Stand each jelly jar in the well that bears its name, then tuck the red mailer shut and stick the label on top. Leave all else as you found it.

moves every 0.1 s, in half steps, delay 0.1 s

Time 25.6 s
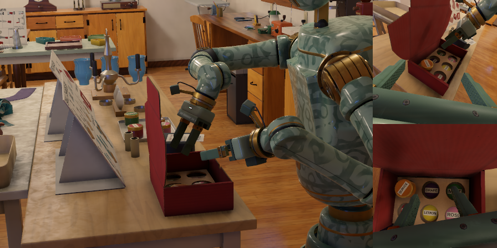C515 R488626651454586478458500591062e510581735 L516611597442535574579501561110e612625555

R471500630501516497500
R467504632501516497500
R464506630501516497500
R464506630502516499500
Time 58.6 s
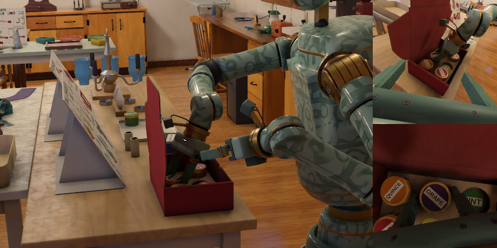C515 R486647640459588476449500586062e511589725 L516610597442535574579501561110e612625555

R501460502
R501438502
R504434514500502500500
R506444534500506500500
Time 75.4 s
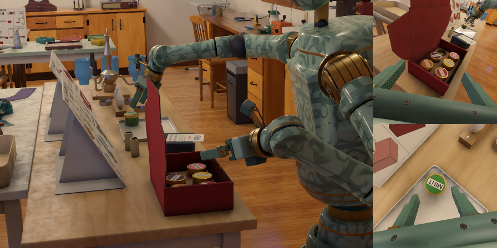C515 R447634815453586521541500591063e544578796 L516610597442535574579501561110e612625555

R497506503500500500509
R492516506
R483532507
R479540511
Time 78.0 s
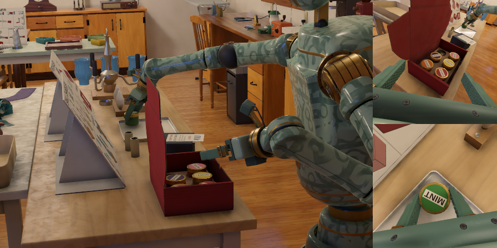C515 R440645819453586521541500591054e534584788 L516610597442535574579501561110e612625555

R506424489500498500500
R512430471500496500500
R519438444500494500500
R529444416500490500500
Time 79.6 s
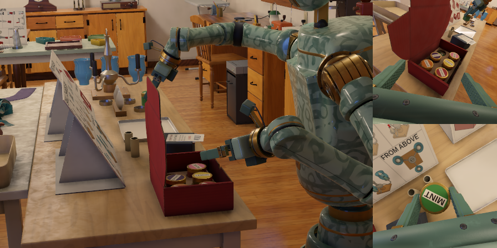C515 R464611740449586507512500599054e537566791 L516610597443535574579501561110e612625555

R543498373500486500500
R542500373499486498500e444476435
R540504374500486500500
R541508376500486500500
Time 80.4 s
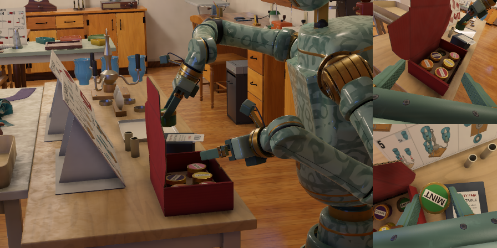C515 R480615687448586496492499600054e515562757 L516610597442535574579501561110e612625555

R535540389499488498500
R531538404500490500500
R523530427498492501500
R514520452498494501500
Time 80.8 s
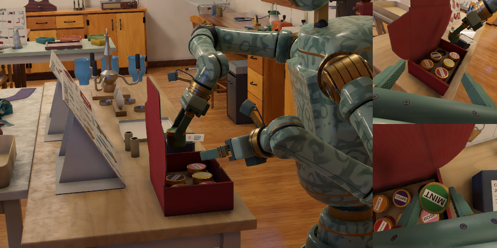C515 R487623664449586492484499599054e510566738 L516611597442535574579501561110e612625555

R507512475498496501500
hold
hold
hold
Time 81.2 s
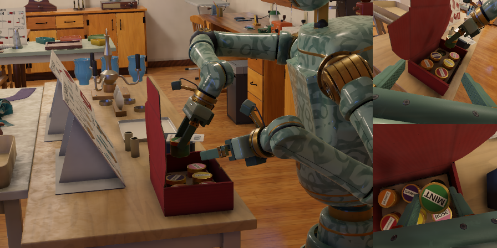C515 R488626659449586490481500598054e510567736 L516610597442535574579501561110e612625555

R496506500
R488516498
R479532496
R472546495
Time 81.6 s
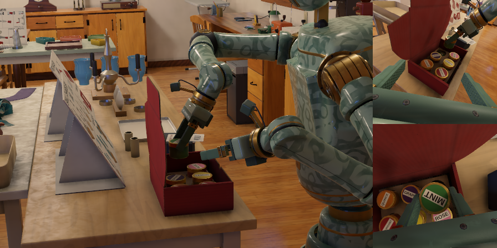C515 R486628659449586491482500598054e509570735 L516610597442535574579501561110e612625555

R476550495
R484548498
R494544501
R500540500
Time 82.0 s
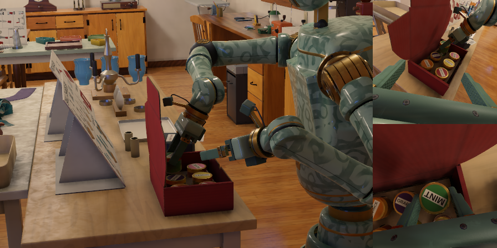C515 R481639658450586491482500598054e509578734 L516610597442535574579501561110e612625555

R502532499
R500524500
hold
R503502501
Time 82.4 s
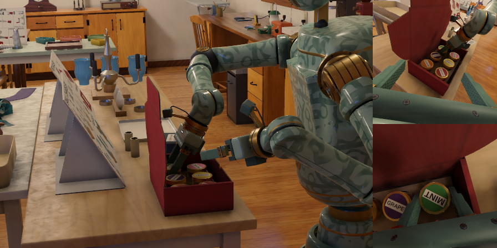C515 R481646658449586491482500598054e510582734 L516610597442535574579501561110e612625555

hold
hold
R500498500500500500510
R500498500500500500508
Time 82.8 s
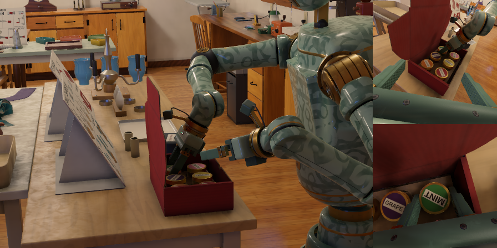C515 R481646658449586491482500598054e510582734 L516610597442535574579501561110e612625555

hold
hold
hold
R500490500
R500476500
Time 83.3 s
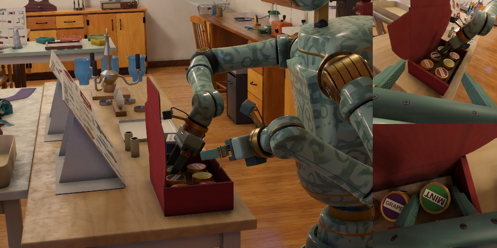C515 R481646658449586491482500598062e510582734 L516610597442535574579501561110e612625555

R501456502
R503440501
R512434503
R527438508
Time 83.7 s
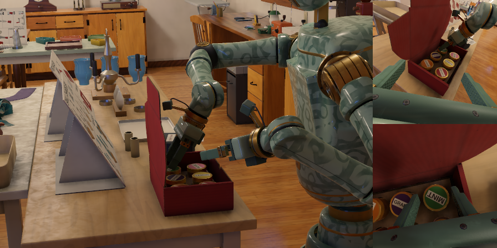C515 R482636658449586490481500598062e509574735 L516610597442535574579501561110e612625555

R552444515
R571448520
R574454521
R564462518
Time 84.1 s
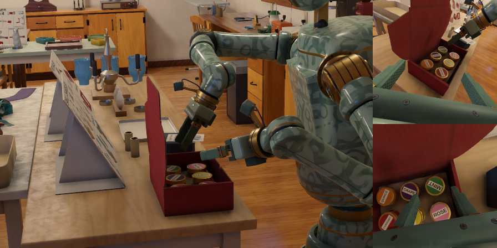C515 R494624661449585490481500598062e510563737 L516610597442535574579501561110e612625555

R547474513
R530484509
R513492505
hold
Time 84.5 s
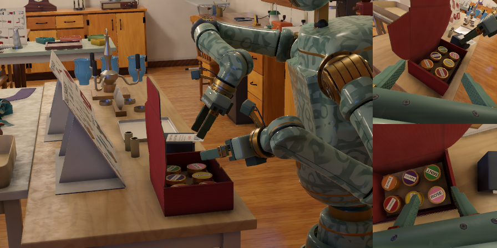C515 R502619663449585490481500598062e511558737 L516610597442535574579501561110e612625555

hold
hold
R502498499
R502490499e506482498 L503490501e504484494
R502474499e512458497 L503474501e508464488
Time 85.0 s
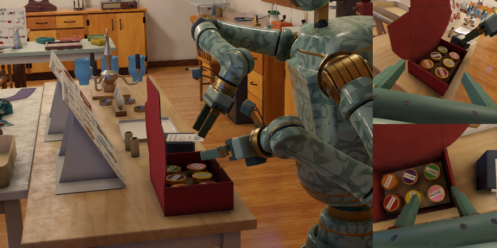C515 R502619664449586490481500598062e511558737 L516610597442535574579501561110e612625555

R503458501e519440498 L504458500e509446485
R504448500e522432501 L504450498501500502500e508440483
R503448501e520434502 L503448501e504442483
R500454500500500500500e518446501 L500454500e502450488
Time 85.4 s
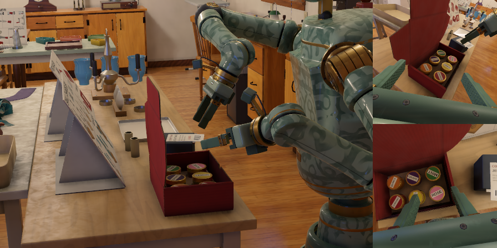C515 R503609664449586490481500598062e516542737 L517601597442535574579502561110e613612551

R498458501e516452502 L500458500e503450492
R501458502e516454502 L500458500e503448492
R503458501e514452503 L501456502e502446490
R500458500e513452501 L500458500e503448492
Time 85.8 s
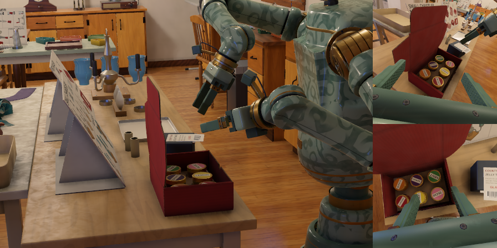C515 R503600664449586491481500598062e519532737 L516592597442535574579502561110e614601549

R500460500e513454501 L500462500e503448492
R500462500e513456501 L500462500e503448492
R500470500e511460500 L500468500499500498500e504450494
R500482500e508472499 L500480500e505460496
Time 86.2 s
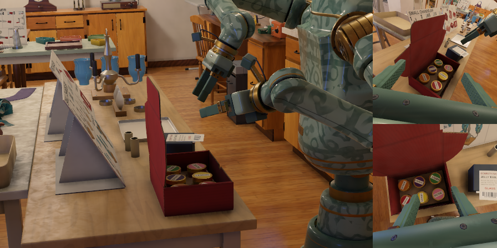C515 R502592664449586491481500598062e522523737 L516584597442535574579502561110e615590547

Re504488498 L500494500e505480496
hold
hold
L500496500
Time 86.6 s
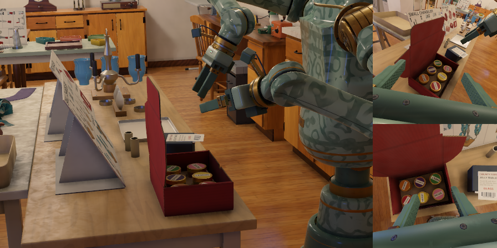C515 R502591663449586490481500598062e522521737 L516583597443535574579501561110e615588547

R501498502
B498502501
B491506505
B483510509
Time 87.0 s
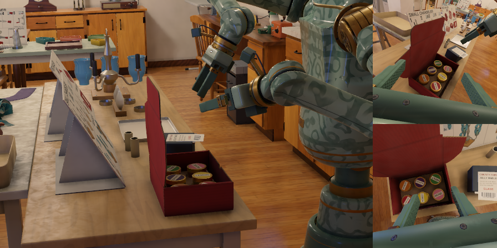C515 R502591663449586490481500598062e522521737 L516582597443535574579501561110e615588546

B481512510
B486509508
hold
hold
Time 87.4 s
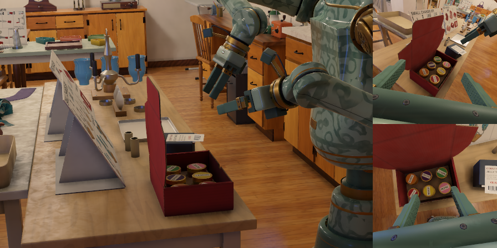C515 R511590656449585489479500598062e528521730 L527582589440535572578501563110e626588543

hold
hold
hold
hold
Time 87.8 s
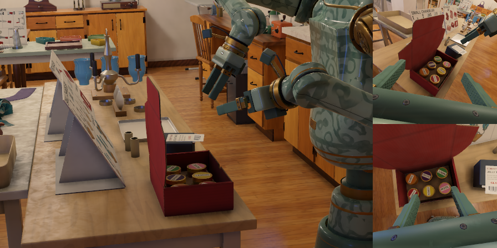C515 R510591656449586489479500598062e528521730 L526582590441535572578501563110e626588543

hold
hold
hold
R497494499498502501469 L502490506508500499460
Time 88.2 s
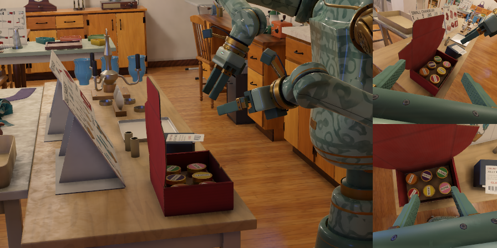C515 R510591656449586489479500598062e528521730 L526582590441535572578501563110e626588543

R492490497496504502500 L500480515520500496460
R488488497496504500500 L499464524537502491460
R488486497494504501500 L500448530553504486460
R481480495492508501500 L499438529563504484465
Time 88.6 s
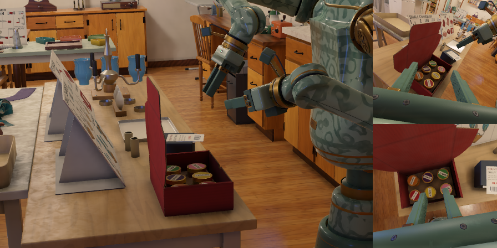C515 R508589656449585488481502598031e528521731 L526577594443524579578485561051e623592545

R473472494488510503500 L499434522566504482500
R468466492486512502500 L497432514566506481500
R466464493486514502500 L493432505565506479500
R461462495486516502500 L489432496565506479500
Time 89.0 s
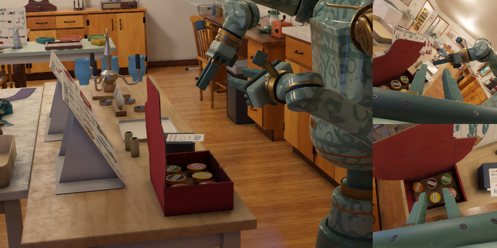C515 R502583654447583485489511599031e528520733 L525563598447493585574448542030e618601552

R457458497483518501500 L487434486567506478500
R456456499481518502500 L483438477565508479500
R455456502483518501500 L480442467565508479500
R455456506483520501500 L471448458564506477500
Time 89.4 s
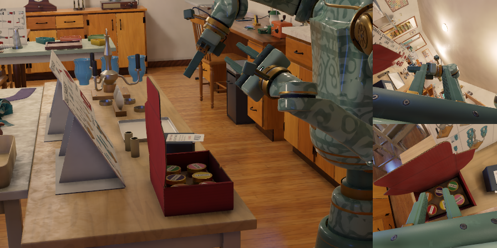C515 R493574654444581482501523597031e529518735 L522549594448463577564424507030e612607559

R456458508482522499500 L463456448564502477500
R455460511482522499500 L443472433559490475500
R454462515482522499500 L422492420553478471500
R454466520483524496500 L410516412542464467500
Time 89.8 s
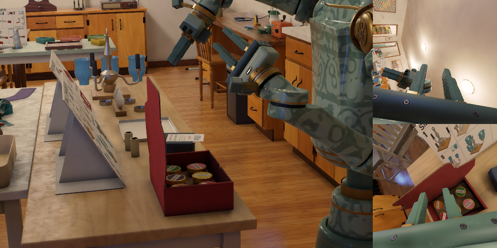C515 R484567656442579481515534593031e529518737 L513542584440445559551418475030e607610562

R455468521482524494500 L409536409531456465500
R456472523482526493500 L415550404524452464500
R457476527483526492500 L423558400521450463500
R460484528485526489500 L433566400518448462500
